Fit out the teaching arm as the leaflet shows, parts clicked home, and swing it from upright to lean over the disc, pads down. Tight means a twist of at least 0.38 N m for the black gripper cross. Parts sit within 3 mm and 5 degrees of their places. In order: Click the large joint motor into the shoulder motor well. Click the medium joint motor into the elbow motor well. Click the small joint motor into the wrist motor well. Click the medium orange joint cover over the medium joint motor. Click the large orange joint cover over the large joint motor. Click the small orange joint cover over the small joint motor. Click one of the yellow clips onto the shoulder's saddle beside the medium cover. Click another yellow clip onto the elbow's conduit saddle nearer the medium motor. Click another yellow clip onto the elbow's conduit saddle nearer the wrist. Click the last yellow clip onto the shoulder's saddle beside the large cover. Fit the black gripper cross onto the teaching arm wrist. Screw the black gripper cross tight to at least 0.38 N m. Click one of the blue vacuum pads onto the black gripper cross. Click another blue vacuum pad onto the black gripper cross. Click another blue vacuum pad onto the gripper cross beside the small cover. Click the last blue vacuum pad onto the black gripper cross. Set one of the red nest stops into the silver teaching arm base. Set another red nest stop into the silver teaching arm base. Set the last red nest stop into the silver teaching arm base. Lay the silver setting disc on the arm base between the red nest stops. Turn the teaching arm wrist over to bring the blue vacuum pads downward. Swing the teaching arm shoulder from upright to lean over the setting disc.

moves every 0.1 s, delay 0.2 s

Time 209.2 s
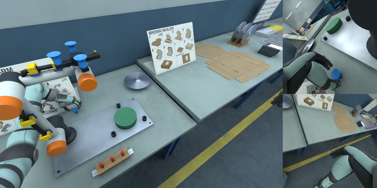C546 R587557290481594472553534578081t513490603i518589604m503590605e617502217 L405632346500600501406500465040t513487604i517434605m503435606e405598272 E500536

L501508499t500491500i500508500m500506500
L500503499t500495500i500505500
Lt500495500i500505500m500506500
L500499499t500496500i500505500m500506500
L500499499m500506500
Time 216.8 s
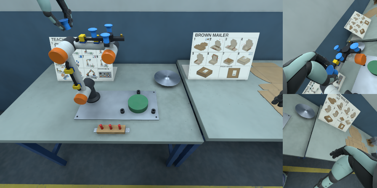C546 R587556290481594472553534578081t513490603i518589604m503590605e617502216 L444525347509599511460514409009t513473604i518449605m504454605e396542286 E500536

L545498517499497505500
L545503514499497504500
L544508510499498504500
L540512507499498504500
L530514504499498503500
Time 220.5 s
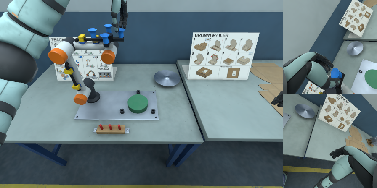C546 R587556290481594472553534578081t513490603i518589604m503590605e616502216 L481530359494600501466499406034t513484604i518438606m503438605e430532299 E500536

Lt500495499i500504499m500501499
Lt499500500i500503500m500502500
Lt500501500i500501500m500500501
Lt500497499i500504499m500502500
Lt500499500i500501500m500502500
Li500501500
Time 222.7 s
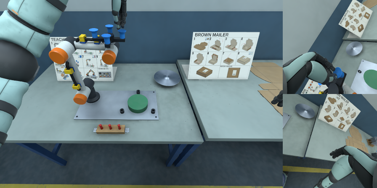C546 R587556290481594472553534578081t513490603i518589604m503590605e616502216 L481529358495600500466498406008t512471604i518451605m503451605e432530299 E500536

L504507458500503500500t501503500
L502518456499504499500
L500528458499505499500e475517497
L499536464499505499500e478525498
L497541470498505499500e481531498
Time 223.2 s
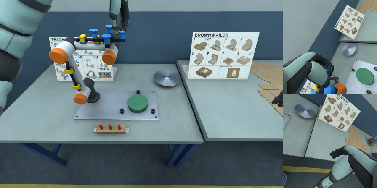C546 R587556290481594472553534578081t513490603i518589604m503590605e616502216 L484530341495600501462499408026t513480604i518441605m503441605e422531297 E500536

L495546478498505499500
L493549484498505499500
L491550488498505500500e486547493
L490549491499505500500
L490550493499505499500
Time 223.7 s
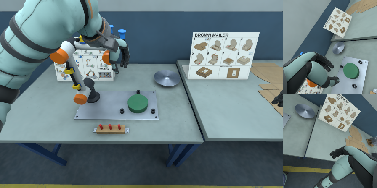C546 R587556290481594472553534578081t513490603i518589604m503590605e616502216 L483554326497600501453500412026t513480604i518441605m503441605e410549295 E500536

L490550493499506499500e490553481
L490550492500506500500e493553477
L489550492500505500500e493550473
L490550492500504500500e494547469
L491550492500504500500e496544467
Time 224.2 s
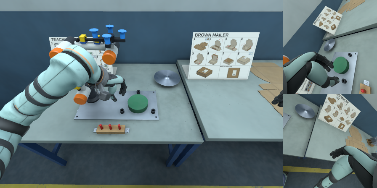C546 R587556290481594472553534578081t513490603i518589604m503590605e616502216 L478583322498600500444499417026t513480604i518441605m503441605e404577286 E500536

L491549491500505500500e497539465
L492547491500504499500e497534465
L495540493500503499500e500526471
L497532495500502500500e502518479
L499517498e502509488
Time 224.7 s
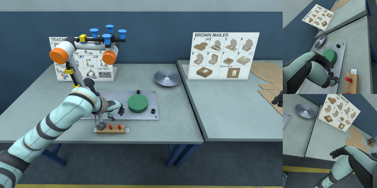C546 R587556290481594472553534578081t513490603i518589604m503590605e616502216 L473611318499600500437500422026t513480604i518441605m503441605e401600267 E500536

L500504499
hold
hold
L500508499500501500500
L501517500
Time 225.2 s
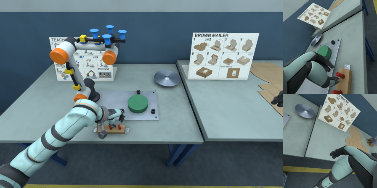C546 R587556290481594472553534578081t513490603i518589604m503590605e616502217 L472621317499600500436500423026t513480604i518441605m503441605e402605261 E500536

L500519500
L500516499t500496500i500502500m500502500
L500510499t500494500i500505500m500505500
L500503499
Lt500495500i500505500m500505500
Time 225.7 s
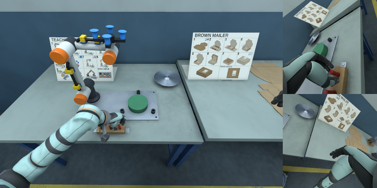C546 R587556290481594472553534578081t513490603i518589604m503590605e616502217 L473629318499600500435499424025t513479604i518442605m503441605e403608257 E500536

L499500499t500496500i500505500m500505500
Lt500496500i500505500m500505500
Lt500496500i500505500m500505500
Lt500496500i500505500m500505500
Lt500501500i500501500m500505500
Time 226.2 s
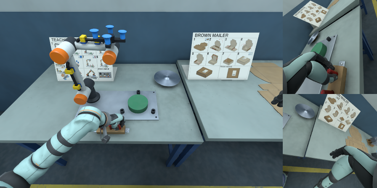C546 R587556290481594472553534578081t513490603i518589604m503590605e616502217 L473630318499600500435499424010t513472605i518449605m503449605e403609256 E500536

Lt500498499i500502499m500500499
Lt500493498i499504498m500500499
Lt501490497i499505498m500500499
Lt501492498m500502500
L500497499m500502499
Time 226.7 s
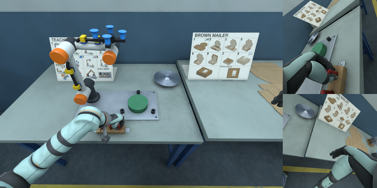C546 R587556290481594472553534578081t513490603i518589604m503590605e616502217 L472630318499600500435499424006t513471605i518452605m503452605e403609256 E500536

L500487499m500503499
L500476500t501493498i500506499
L504476502i500506498
L509481505t501492498
L521485512e519497522
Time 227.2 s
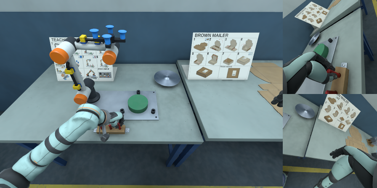C546 R587556290481594472553534578081t513490603i518589604m503590605e616502217 L473625318499600500435500424005t513470604i518452606m503453605e402607259 E500536

L532489519e531499527
L539493524t501491497
L543495526t501490497i499506498
L544497526501500499500
L544499525
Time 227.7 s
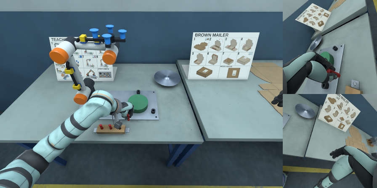C546 R587556290481594472553534578081t513490603i518589604m503590605e616502217 L486618326499600500435499424004t513469605i518452605m503453605e415604272 E500536

L542501524t501491497i499507498
L539502523
L531505518
L522507512
L511504506e508494505
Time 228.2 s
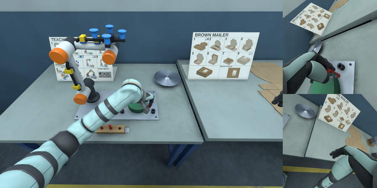C546 R587556290481594472553534578081t513490603i518589604m503590605e616502216 L510619341499600499435499424004t513469605i518452606m503453605e437598284 E500536

hold
hold
hold
L499503499499500497500
L498508500498500495500
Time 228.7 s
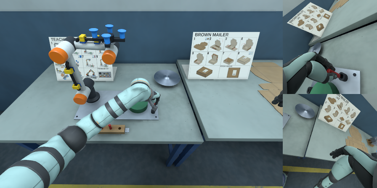C546 R587556290481594472553534578081t513490603i518589604m503590605e616502216 L516621344500600500435500424004t513469605i518452606m503453605e442595286 E500536

L498510500
L498510499
L499510499500500499500
L500510499
L499506499
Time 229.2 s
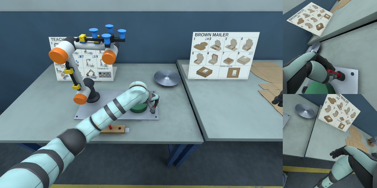C546 R587556290481594472553534578081t513490603i518589604m503590605e616502216 L516626344504600498435501424004t513469604i518452606m503452605e441597284 E500536

hold
hold
Lt500493498i500505498
L498499500t500498499i500502499m500501499
Lt500501500i500499500m500499500
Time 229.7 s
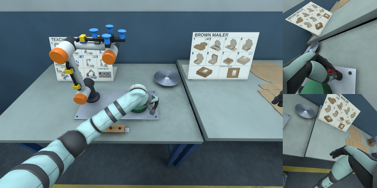C546 R587556290481594472553534578081t513490603i518589604m503590605e616502217 L516629345505600498435502424004t513469605i518452606m503453605e441598284 E500536

L498498500t500501500i500499500m500498500
L499496499t500501500i500498500m500497500
L499493499t500502500i500498500m500497500
L499485499t500505500i499494500m500494501
L498478499t500508500i499492500m500492501
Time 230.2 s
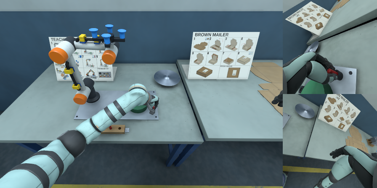C546 R587556290481594472553534578081t513490603i518589604m503590605e616502216 L516628344505600498435502424009t513472605i518450606m503451605e441598284 E500536

L494478496500501500500m500493500
L488482493500502501500t500501500i500500499m500499500
L476485488500504501500t500502500i501499500m500498500
L464487482500506500500
L457490478500508501500i500498500
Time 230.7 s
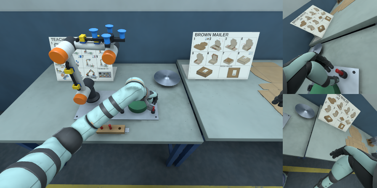C546 R587556290481594472553534578081t513490603i518589604m503590605e616502216 L512619342504600499434501425022t513478605i517443605m503443606e438596285 E500536

L455494477500509501500
L454497476500509501500
L454498476500509502500
L454500476500509502500
L454502477500509501500e462500473
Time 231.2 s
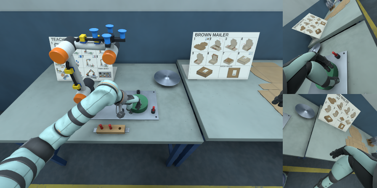C546 R587556290481594472553534578081t513490603i518589604m503590605e616502216 L488615330502600500423502436026t513480605i517442605m503442606e416599278 E500536

L455503479500509501500e466499471
L459505480499507501500e470497472
L469508485499505501500
L479511490500504501500
L489507495
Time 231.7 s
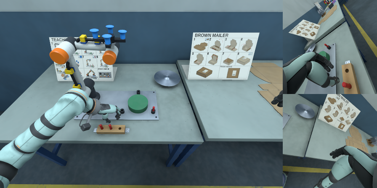C546 R587556290481594472553534578081t513490603i518589604m503590605e617502217 L465618319501600501414501448026t513480605i517441605m503442606e396598263 E500536

L496501498
hold
hold
L500499499
hold
L500499499
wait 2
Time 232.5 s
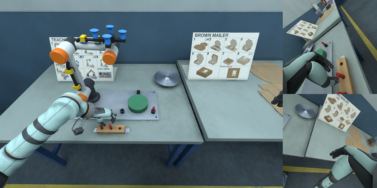C546 R587556290481594472553534578081t513490603i518589604m503590605e617502217 L461621318500600501413500451026t513480605i517441605m503442606e392599258 E500536

L501508499
L501518499
L500519499
L500515499t500496500i500503500m500504500
L500509499t500494500i500505500m500506500
L500503499t500494500i500505500m500506500
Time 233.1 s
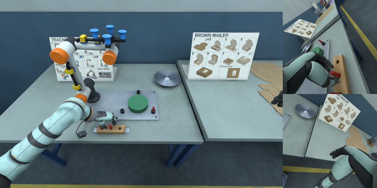C546 R587556290481594472553534578081t513490603i518589604m503590605e616502217 L461628318500600501413500451026t513480605i517442605m503442606e393602255 E500536

L500501499t500494500i500505500m500506500
Lt500495500i500505500m500506500
Lt500495500i500505500m500506500
L499499499t500494500i500505500m500506500
Lt500499500i500506500m501506500
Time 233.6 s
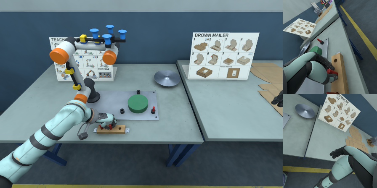C546 R587556290481594472553534578081t513490603i518589604m503590605e616502217 L462630318500600501413500451009t513471605i517449605m503451606e394603254 E500536

L500499499t500495498i500503499m501502499
Lt500490497i500504498m501502498
Lt501487495i500504497
Lt501489496m500503498
Li499506498
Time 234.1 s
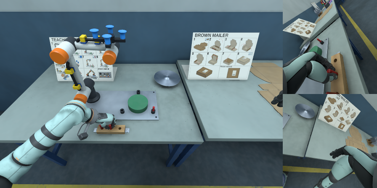C546 R587556290481594472553534578081t513490603i518589604m503590605e616502217 L461630318500600501413500451005t513470605i518452606m504454606e394603254 E500536

L500497499t500492497
L500488499e500497505
L500479499e498493509
L500476501e497490511
L501479504500498500500
